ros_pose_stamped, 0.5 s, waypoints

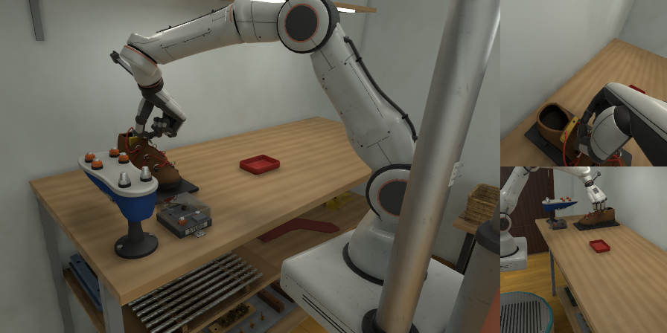R 727 264 120, 25 28 -93, 34 -92 -19, 0, tips 25 53 155, 26 75 157, 9 62 95, -14 59 85, -30 57 77. Base. Camera -253 597 445, 75 -55 -37, -58 -82 4
pose: {position: {x: 0.7269, y: 0.2638, z: 0.1205}, orientation: {x: -0.969, y: -0.154, z: -0.149, w: 0.122}}
gripper: {position: 0.0000}
thumb: {thumb_x: 0.0255, thumb_y: 0.0533, thumb_z: 0.1549}
index: {index_x: 0.0263, index_y: 0.0750, index_z: 0.1573}
middle: {middle_x: 0.0094, middle_y: 0.0619, middle_z: 0.0952}
ring: {ring_x: -0.0143, ring_y: 0.0585, ring_z: 0.0855}
little: {little_x: -0.0303, little_y: 0.0569, little_z: 0.0775}
base: {forward: 0.0000, left: 0.0000, turn_left: 0.000}

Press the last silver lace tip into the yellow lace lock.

pose: {position: {x: 0.7273, y: 0.2610, z: 0.1125}, orientation: {x: -0.974, y: -0.145, z: -0.118, w: 0.130}}
thumb: {thumb_x: 0.0257, thumb_y: 0.0563, thumb_z: 0.1532}
index: {index_x: 0.0266, index_y: 0.0718, index_z: 0.1555}
middle: {middle_x: 0.0093, middle_y: 0.0621, middle_z: 0.0948}
ring: {ring_x: -0.0146, ring_y: 0.0585, ring_z: 0.0855}
little: {little_x: -0.0296, little_y: 0.0569, little_z: 0.0777}
base: {forward: 0.0000, left: 0.0002, turn_left: 0.000}
